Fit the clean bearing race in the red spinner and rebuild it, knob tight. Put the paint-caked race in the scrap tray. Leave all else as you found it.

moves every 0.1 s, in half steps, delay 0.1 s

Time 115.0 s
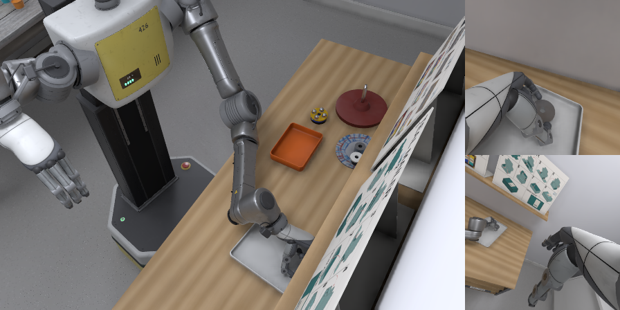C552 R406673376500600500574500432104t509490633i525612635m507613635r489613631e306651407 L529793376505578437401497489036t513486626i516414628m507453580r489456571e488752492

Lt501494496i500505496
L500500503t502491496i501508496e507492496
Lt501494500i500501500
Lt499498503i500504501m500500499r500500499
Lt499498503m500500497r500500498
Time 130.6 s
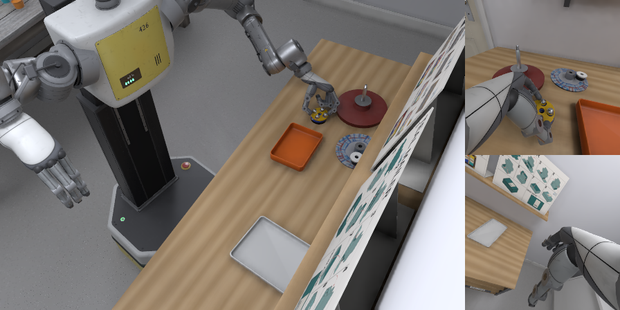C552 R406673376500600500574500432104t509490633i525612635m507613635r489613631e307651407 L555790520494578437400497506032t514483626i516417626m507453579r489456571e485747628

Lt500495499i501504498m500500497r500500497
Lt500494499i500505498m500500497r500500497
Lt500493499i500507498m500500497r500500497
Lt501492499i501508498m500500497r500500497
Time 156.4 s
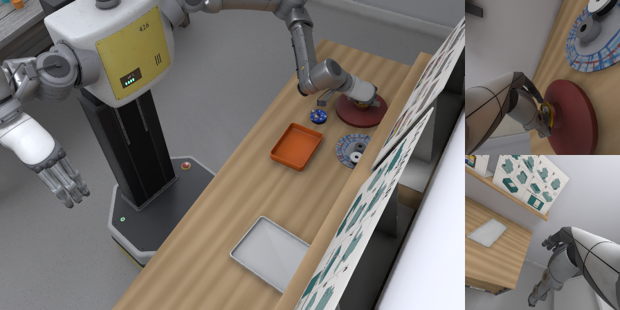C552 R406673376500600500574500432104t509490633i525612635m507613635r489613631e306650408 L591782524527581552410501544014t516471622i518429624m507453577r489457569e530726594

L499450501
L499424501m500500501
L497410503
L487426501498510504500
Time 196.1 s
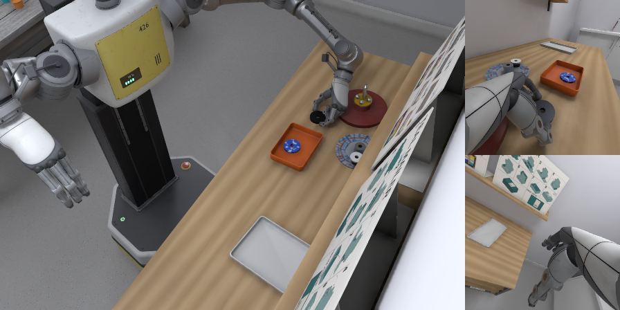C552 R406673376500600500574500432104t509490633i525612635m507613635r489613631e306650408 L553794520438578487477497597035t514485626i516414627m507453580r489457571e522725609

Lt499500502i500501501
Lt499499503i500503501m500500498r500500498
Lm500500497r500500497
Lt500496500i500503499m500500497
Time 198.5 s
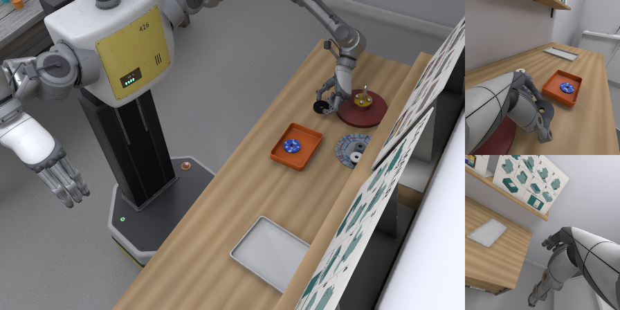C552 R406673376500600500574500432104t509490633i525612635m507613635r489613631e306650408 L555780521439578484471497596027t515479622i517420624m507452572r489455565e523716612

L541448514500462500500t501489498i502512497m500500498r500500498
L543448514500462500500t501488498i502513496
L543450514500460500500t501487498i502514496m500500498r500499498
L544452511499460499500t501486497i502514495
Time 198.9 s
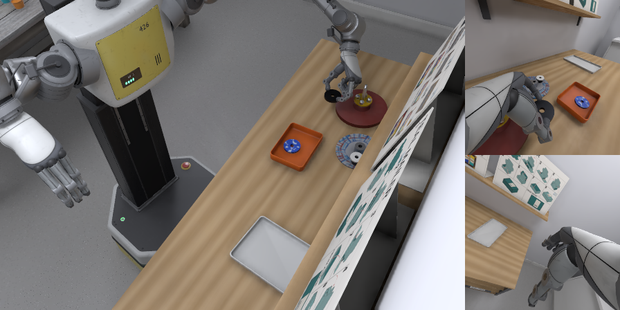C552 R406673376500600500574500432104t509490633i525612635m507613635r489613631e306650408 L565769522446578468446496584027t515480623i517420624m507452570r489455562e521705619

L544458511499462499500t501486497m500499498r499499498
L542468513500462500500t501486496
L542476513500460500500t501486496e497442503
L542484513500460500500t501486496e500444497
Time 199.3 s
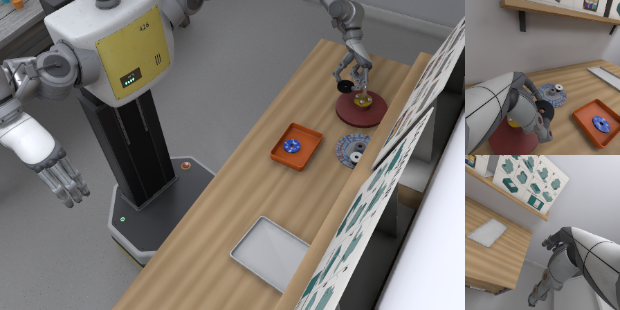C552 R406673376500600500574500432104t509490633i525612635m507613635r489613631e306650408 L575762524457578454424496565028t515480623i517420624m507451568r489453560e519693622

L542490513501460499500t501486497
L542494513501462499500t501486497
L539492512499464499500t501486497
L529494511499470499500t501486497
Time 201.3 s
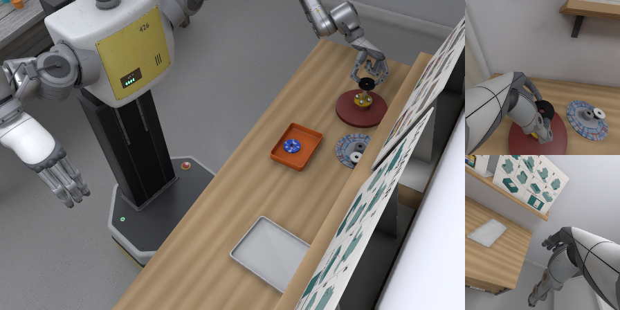C552 R406673376500600500574500432104t509490633i525612635m507613635r489613631e307651407 L592764527485578439402497521028t515480623i517421624m507451568r488454560e518692624

L497516500t501486497
L499512501t501486497
L497506503t501486497
Lt501485497
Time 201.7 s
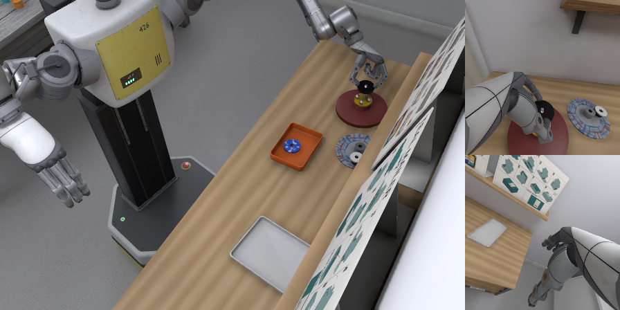C552 R406673376500600500574500432104t509490633i525612635m507613635r489613631e307651407 L592768528484578439402497521028t515480623i517421624m507451568r488454560e518696623

Lt501485497
Lt501485497
L497500500t501485497
L497512500t501485496
L499526501t501485496
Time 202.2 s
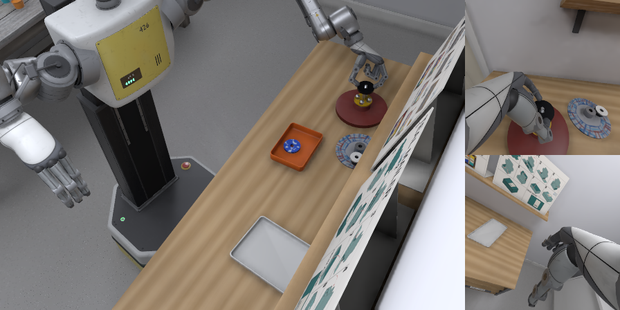C552 R406673376500600500574500432104t509490633i525612635m507613635r489613631e307651407 L592768527485578439402497521028t515480623i517421624m507451568r488454560e518697624

L499534501t501485496
L497534500t501485497
L497528500t501486497
L499520501t501485497
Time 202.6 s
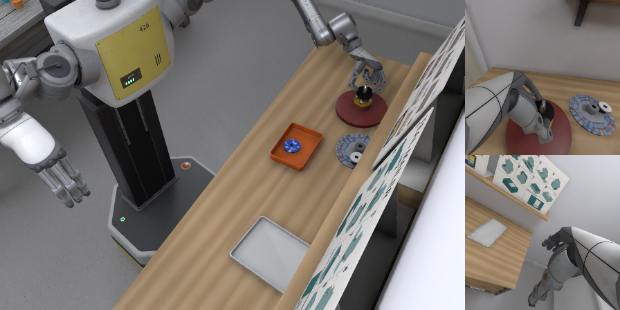C552 R406673376500600500574500432104t509490633i525612635m507613635r489613631e307651407 L592775527484578439402497521028t515480623i517421624m507451568r488454560e517703623

Lt501485496
L497500500t501485496
Lt501485496
Lt501485497
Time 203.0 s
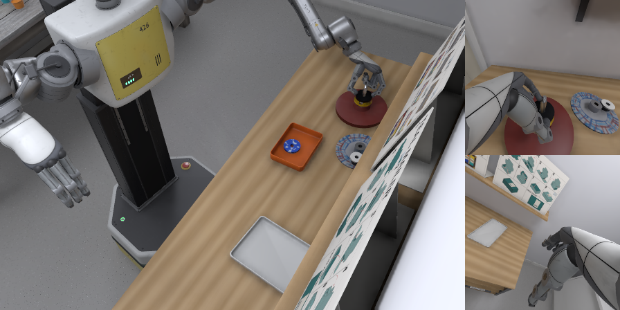C552 R406673376500600500574500432104t509490633i525612635m507613635r489613631e307651407 L592778527485578439402497521028t515480623i517421624m507451568r488454560e517706623

Lt501485497
Lt501491498i501508498
Lt500498500i500501500
Lt500501500i500499500
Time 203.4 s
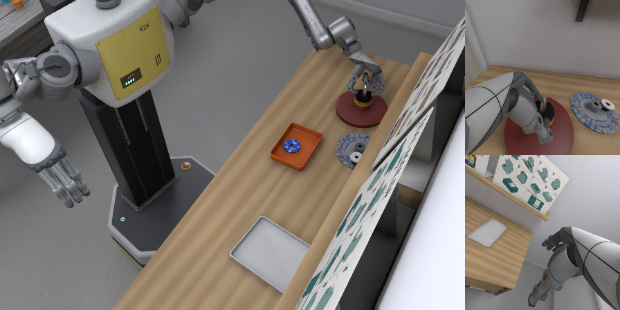C552 R406673376500600500574500432104t509490633i525612635m507613635r489613631e307651407 L592778527485578439402497521028t515480623i517421624m507451568r488454560e517706623

hold
Lt500502500i500498500
Lt499504502i499496501m500501504r500501504
Lt499505503i499493504m500502508r501503507
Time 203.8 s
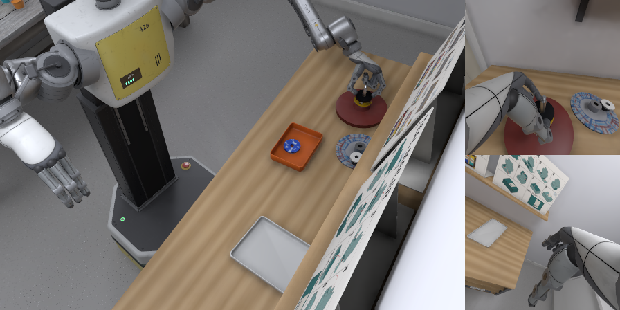C552 R406673376500600500574500432104t509490633i525612635m507613635r489613631e307651407 L592778527485578439402497521029t514481623i517420624m507451568r488454560e517706623

Lm500502508r501503507
Li500497502m500500506r500501506
Lm500500504r500500504
Lm499500503r500500503
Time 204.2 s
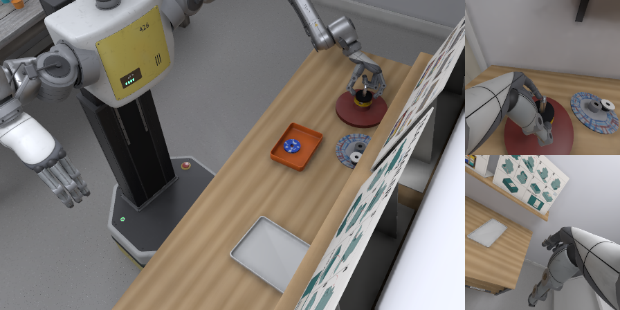C552 R406673376500600500574500432104t509490633i525612635m507613635r489613631e307651407 L592778527485578439402497521036t513485626i516413628m507453577r489457568e517706623

L499496501
L499486501m500500501r500500501
L497466500m500500501
L497444500
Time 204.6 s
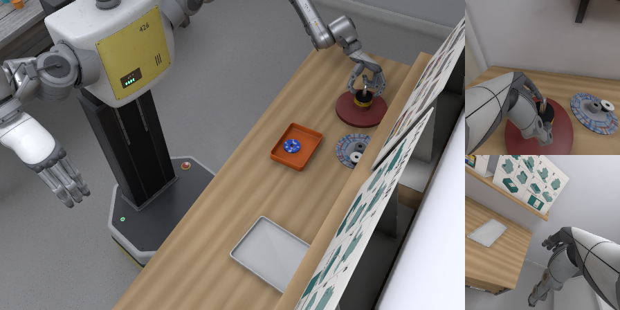C552 R406673376500600500574500432104t509490633i525612635m507613635r489613631e307651407 L592776528485578439402497521036t513486626i516413627m507453580r489456571e517705623

L499418501
L496412493503502497500
L492432471511508495500
L487462449519514491500
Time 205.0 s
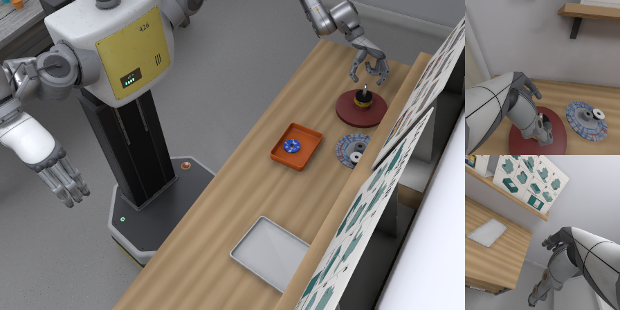C552 R406673376500600500574500432104t509490633i525612635m507613635r489613631e307651407 L592761526485579441402498521036t513486626i516413627m506453580r489456571e518692624

L485490434524518488500
L484510427526520487500
L484520425527522485500
L482528426527522485500
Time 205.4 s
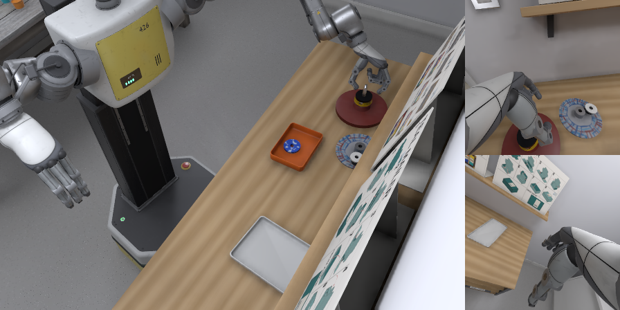C552 R406673376500600500574500432104t509490633i525612635m507613635r489613631e307651407 L589760513486589458406501534036t513486626i516413627m506453580r489456571e523694617

L482534426527522485500
L482540426527522485500
L482542426527520485500
L481540427524520485500
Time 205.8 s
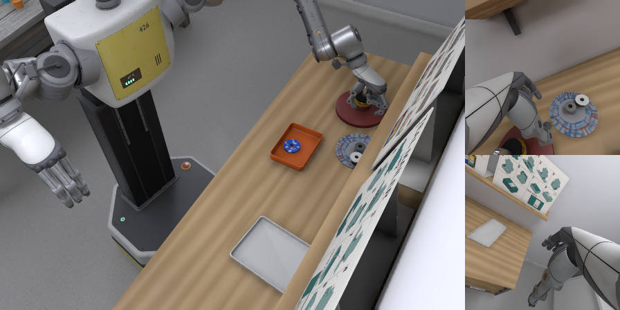C552 R406673376500600500574500432104t509490633i525612635m507613635r489613631e307651407 L586767500490597476412502548036t513486626i516413627m506453580r489456571e531706604

L482538434523518487500e525538427
L486532447522516488500
L490524460517514489500
L492520474512510492500
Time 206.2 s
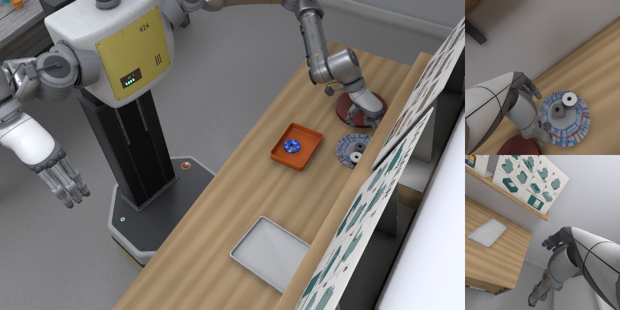C552 R406673376500600500574500432104t509490633i525612635m507613635r489613631e306651408 L583776486497600495419501559036t513486626i516413627m506453580r489456571e536715589

L493520484
L496516490
L499508496
hold
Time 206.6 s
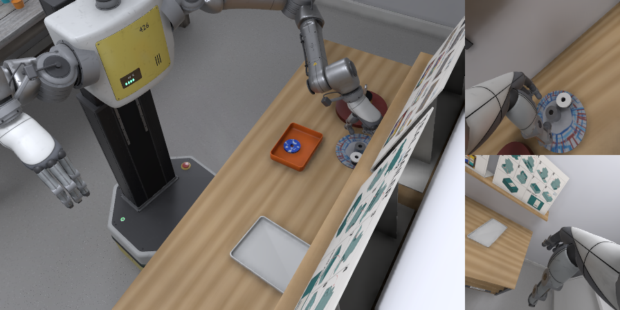C552 R406673376500600500574500432104t509490633i525612635m507613635r489613631e306650408 L582780482501600500422500563036t513486626i516413627m506453580r489456571e537718583

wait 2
Lt500501501i500498502m500500502
Lt498507506i502490507m499497519r500502510
Lt497516508i504481508m499483541r499493537
Lt496520506i507480505m499450550r498465556
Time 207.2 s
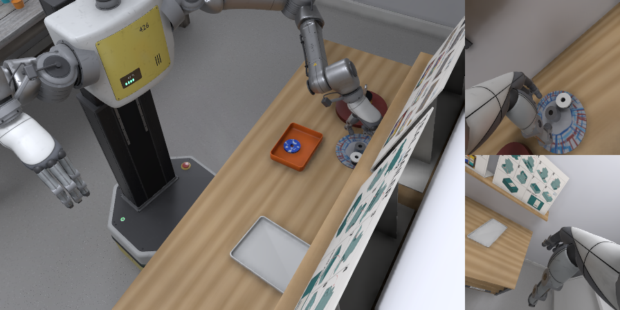C552 R406673376500600500574500432104t509490633i525612635m507613635r489613631e306651408 L582781482500600500422500563040t513488628i516410630m506454585r489457573e537719583

Lt497517501i506485500m501438535r499435548
Li505494499r501438524
Lm501476501
Li501499500r501486498
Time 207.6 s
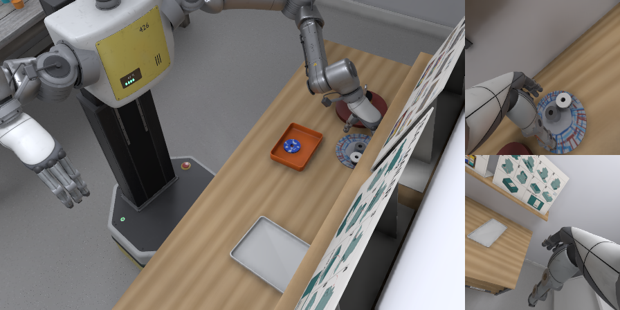C552 R406673376500600500574500432104t509490633i525612635m507613635r489613631e306651408 L582781482500600500422500563103t509509633i524388635m506392636r488395633e537719583

Lr500495499
L499500501500502500500t501496501i500504501m500502500r500500499
L499512501500508500500t501492501i500509501m500506500r500505500
L499524501500512500500t502490501i500511501m500509500r500508500
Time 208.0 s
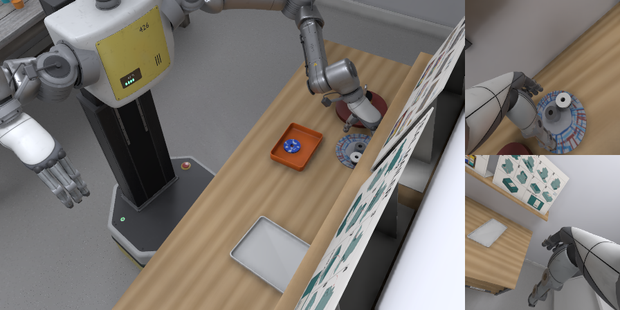C552 R406673376500600500574500432104t509490633i525612635m507613635r489613631e306651408 L582781482500600500423500564103t509508633i525390635m506388635r489388631e537719583

L499534501500512500500t502489500i500511500m500510500r500510500
L499540501500510500500t502490500i500510500m500511500r500510500
L499536501t502490500i500510500m500511500r500511500
L497526500t502490500i500510500m500511500r500511500
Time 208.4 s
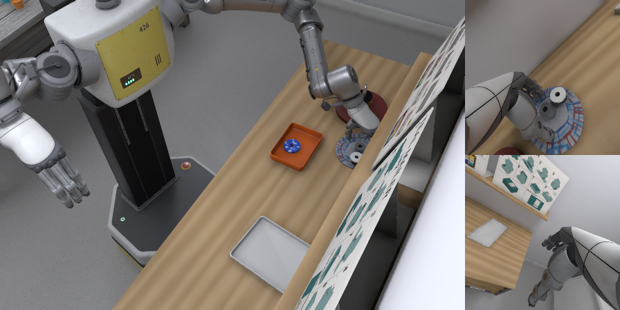C552 R406673376500600500574500432104t509490633i525612635m507613635r489613631e306651408 L582789482500600500428500570076t511495634i525404636m506401635r489401631e536721583

L499512501t502489500i500511500m500511500r500511500
Lt502490500i500511500m500511500r500511500
L499498501t501492500i500505500m500506500r500505500
Lt500498500i500504500m500505500r500505500
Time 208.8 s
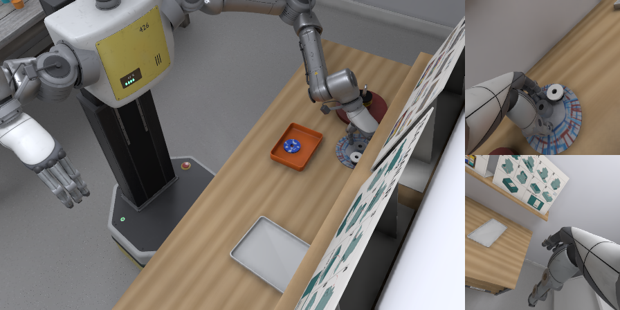C552 R406673376500600500574500432104t509490633i525612635m507613635r489613631e306650408 L582791482500600500428500570050t513482634i525417636m506415635r489414631e536724582

Lt500498500m500504500r500504500
Lt500497499i500505499m500502499r500507500
Lt500501500i500502500m500501500r500501500
Lt500498500i500505500m500503500r500502500
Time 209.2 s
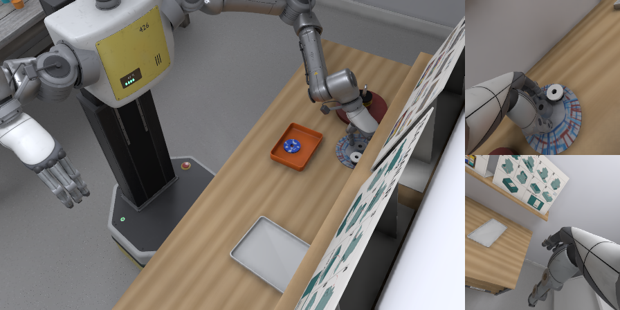C552 R406673376500600500574500432104t509490633i525612635m507613635r489613631e306651408 L582791482500600500428500570042t514479634i525421635m506419635r489420631e536724582

Lt501495500i500507500m500507500r500504500
Lt501491500i500510500m500510500r500509500
Lt502489500i500505500m500511500r500511500
Lt501491501i500499500m500504501r500505500
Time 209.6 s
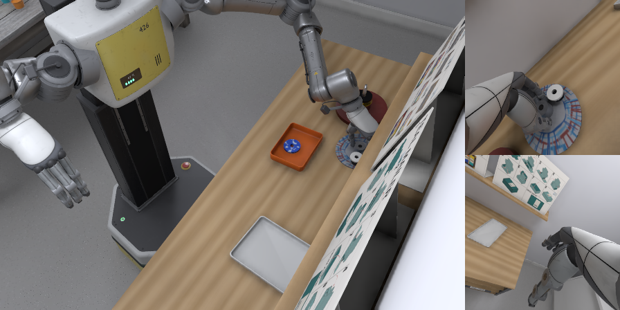C552 R406673376500600500574500432104t509490633i525612635m507613635r489613631e306651408 L582791481500600500428500570033t514475634i525427636m506425635r489424631e536724582

Lt500501500i500502499m501500500r500505500
Lt501487496i499512497m500503498r500504500
Lt502475491i498519495m500508496
Lt502476492i498516496
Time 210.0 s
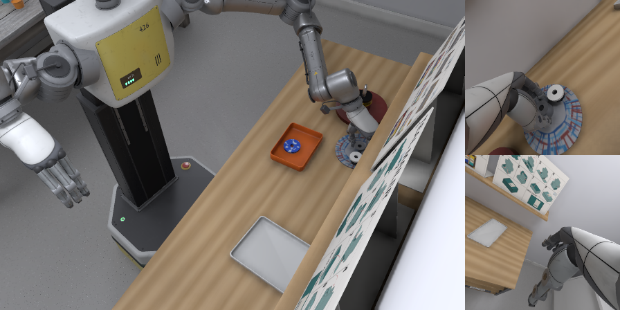C552 R406673376500600500574500432104t509490633i525612635m507613635r489613631e306651408 L582791482500600500428500570026t515471634i525429635m507429635r489433631e536724582

Lt502475492i498516495m500508498r500502500
Lt502476492
Lt502476492
Lt502476492
Lt502476492
L499488501t502476492
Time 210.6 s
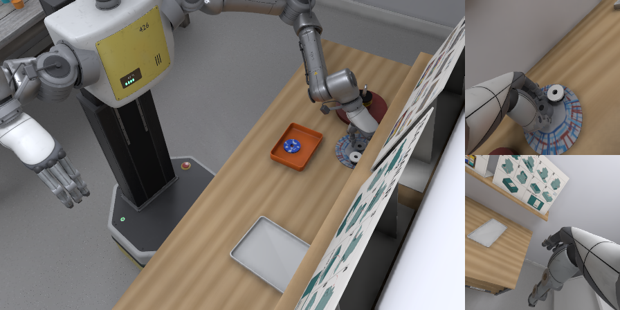C552 R406673376500600500574500432104t509490633i525612635m507613635r489613631e306651408 L582791482500600500428500570025t515470634i525429636m507430635r489435631e536724582

L499476501t502476492
L499458501t502475492i498517495
L500444503t502473490i498519494m500508496
L500428503t503471489m500509496
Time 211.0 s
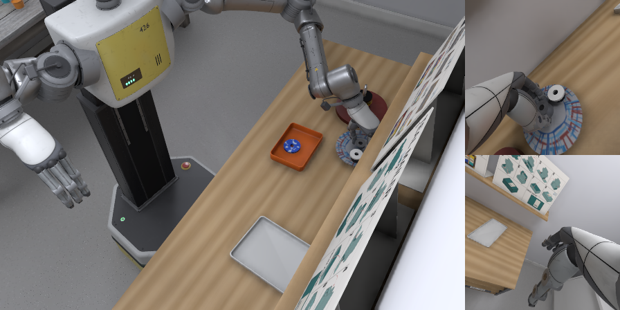C552 R406673376500600500574500432104t509490633i525612635m507613635r489613631e306651408 L582786482500600500428500570025t515470634i526429636m507430635r489435631e536721583

L501418510500498500500t503472490e512446510
L502412523500494500500t502473490m499508497
L505414540501490501500t502474491
L508426558499486501500t502474491
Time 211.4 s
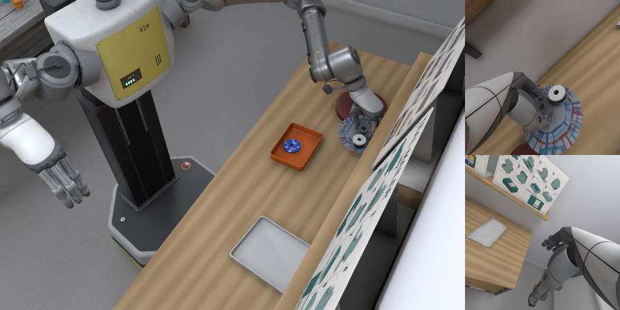C552 R406673376500600500574500432104t509490633i525612635m507613635r489613631e306651408 L583770485500600500426500567024t515469634i527429636m506430635r489435631e538711587

L512440574499482501500t502474491i496519493
L515452585500480500500t502475491
L516462587501478501500t502475491
L516476587501478501500t502475491
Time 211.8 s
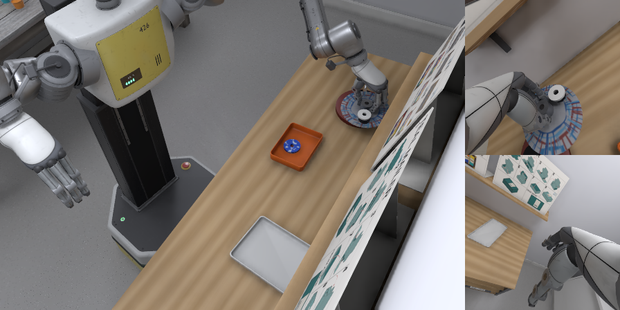C552 R406673376500600500574500432104t509490633i525612635m507613635r489613631e306651408 L586758500500600500418501557024t515470634i526429636m506431635r489435631e535700598

L515484585500478500500t503474491
L512490580500480500500t503474490i497520493
L511492570500482500500t503473490
L510494560501484499500t503474490
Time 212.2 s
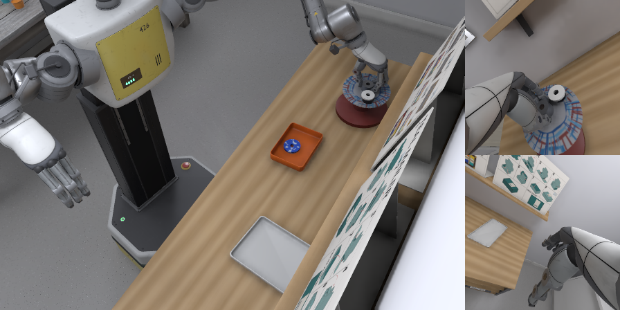C552 R406673376500600500574500432104t509490633i525612635m507613635r489613631e306651407 L589755517500600499410500544024t515470633i526429636m506431635r489435631e529691609

L507496548503486500500t502474491i496520493
L505504537501490501500t502474491
L503510527500494500500t502474491
L501514516t503474491
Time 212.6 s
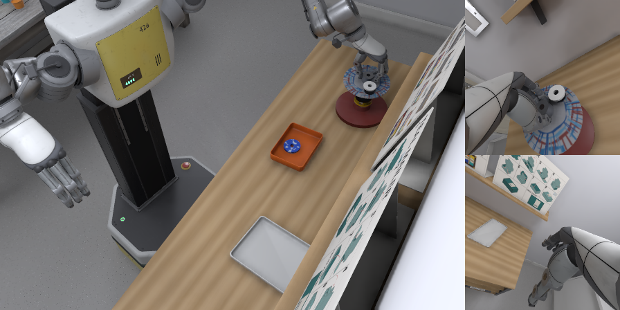C552 R406673376500600500574500432104t509490633i525612635m507613635r489613631e306651407 L591756527500600500407500535024t515470633i526429636m506431635r489435631e526686613

L498512507t502474491
L497506503t502473491
Lt502473491
L497496500t502473491
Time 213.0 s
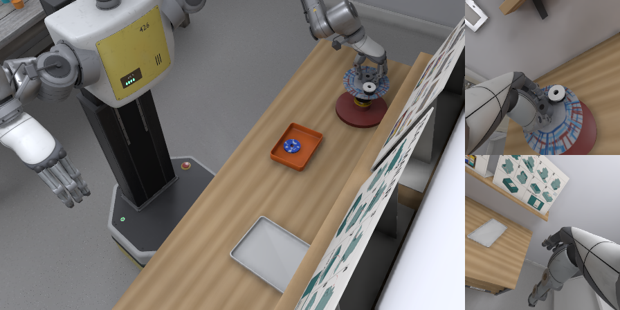C552 R406673376500600500574500432104t509490633i525612635m507613635r489613631e306651407 L591759528500600500406500535024t515470634i526429636m506431635r489435631e526686614

Lt502473491m501507498
Lt502474491
Lt502474491
L499500501t502474491
L500508500t502475491
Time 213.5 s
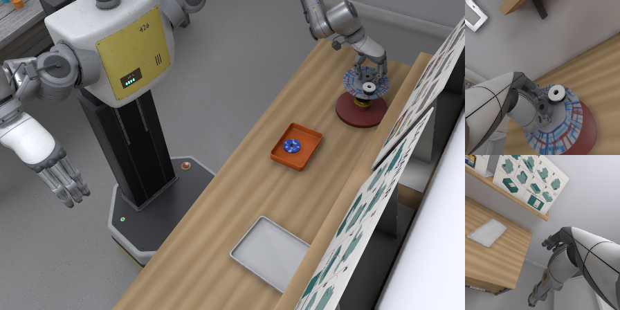C552 R406673376500600500574500432104t509490633i525612635m507613635r489613631e306651407 L591759528500600500406500535024t515470634i526429636m507430635r489435631e526687614

L500514500t502475491
L500518500t502475492i497519494e504512496
L499518501t502475492e504510493
L499516501t502475492
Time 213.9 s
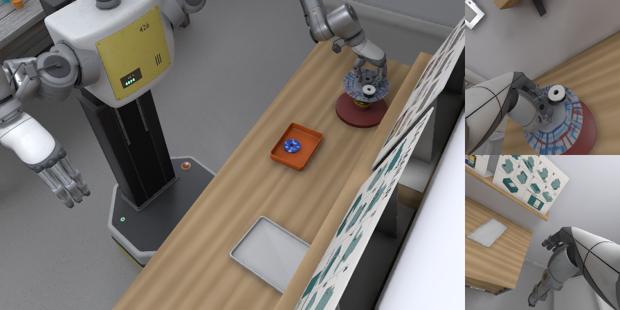C552 R406673376500600500574500432104t509490633i525612635m507613635r489613631e306651407 L591763528500600500406500535024t515470634i526429636m507430635r489435631e526689614

L499510501t502476492m500507497
Lt502476492
Lt502477492m500506497
Lt502477493m500506498
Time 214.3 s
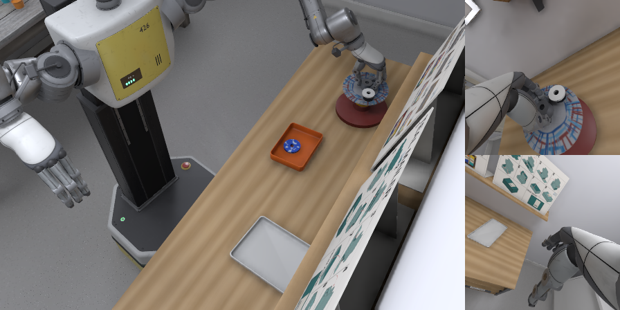C552 R406673376500600500574500432104t509490633i525612635m507613635r489613631e307651407 L592766528500600500406500535024t515470634i526429636m507430635r489435631e526690613

Lt502476492
Lt502475492
L497498500t502476492
L497506500t502476492
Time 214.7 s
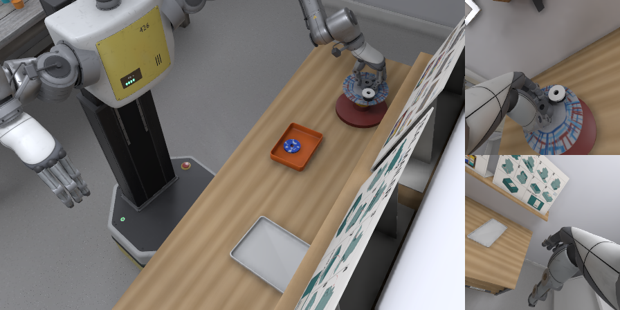C552 R406673376500600500574500432104t509490633i525612635m507613635r489613631e307651407 L592765528500600500406500535024t515470634i526429636m507430635r489435631e526690613

L499518501t502476492
L499526501t502476492
L497526500t502476492
L497522500t502476492
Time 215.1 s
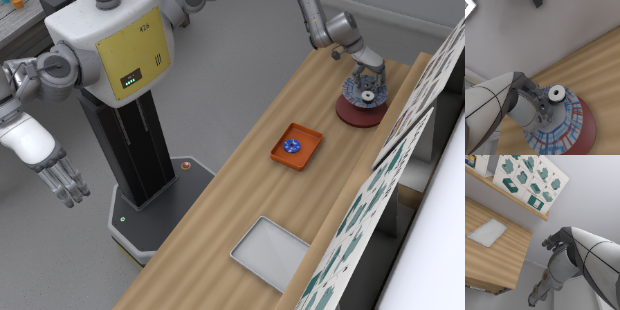C552 R406673376500600500574500432104t509490633i525612635m507613635r489613631e307651407 L592769528500600500406500535024t515470634i526429636m507430635r489435631e527693613

L497516500t502476492
Lt502476492
Lt502476492
Lt502476492
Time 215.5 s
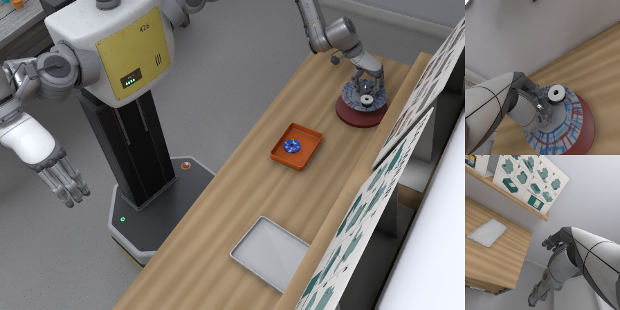C552 R406673376500600500574500432104t509490633i525612635m507613635r489613631e307651407 L592773528500600500406500535024t515470634i526429636m506431635r489435631e527696613

Lt502476492
Lt502476492
L499500501t502482495i498514496m500504499
Lt500494499i499505499m500502500
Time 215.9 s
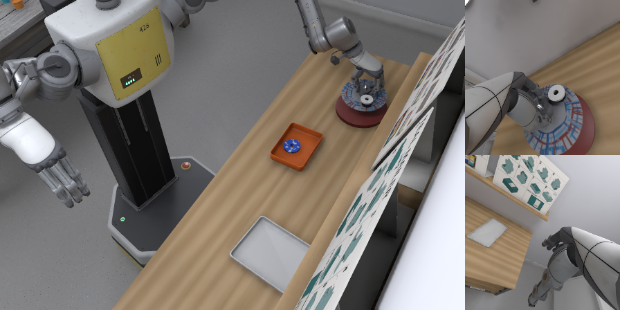C552 R406673376500600500574500432104t509490633i525612635m507613635r489613631e307651407 L592773528500600500406500535024t515470634i526429636m506431635r489435631e527696613

Lt500501500i500499500m500499500
Lr500499500
Li500499500m500499500r500498500
Lt500500499i500499500m500499500
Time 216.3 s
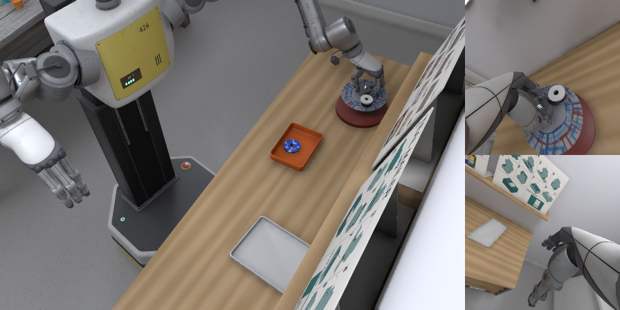C552 R406673376500600500574500432104t509490633i525612635m507613635r489613631e307651407 L592773528500600500406500535028t515472634i526428636m506429635r489435631e527696613

Lt500502500i500497500m500497500r500496500
Lt499506500i499492499m500492500r500491500
Lt499509500i499488499m500489500r500489500
Lt499509500i499487499m500490500r500489500
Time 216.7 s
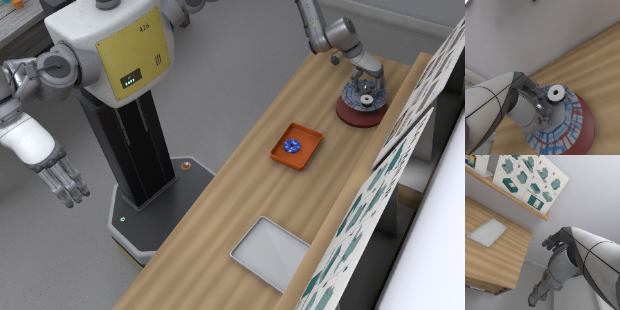C552 R406673376500600500574500432104t509490633i525612635m507613635r489613631e307651407 L592773528500600500406500535033t515474634i526425636m506426635r489430631e527696613

Lt499505500i500494500r500490500
Li500499500
L497494500i500502500
L497480500i500502500
